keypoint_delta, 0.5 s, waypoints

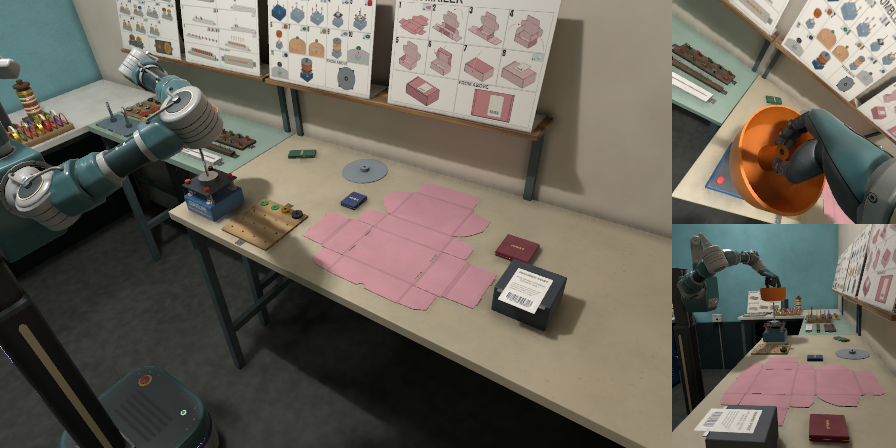R -455 541 1253, 0 100 3, 68 -2 74, 19, tips 15 29 124, 24 61 125, 6 64 125, -10 42 56, -22 42 51. Base. Camera 834, -6 60 80, 100 9 0

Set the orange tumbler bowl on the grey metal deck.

R498517500510499510490500489t501519494i498492497m500489496r500500500l501499500 B500500500
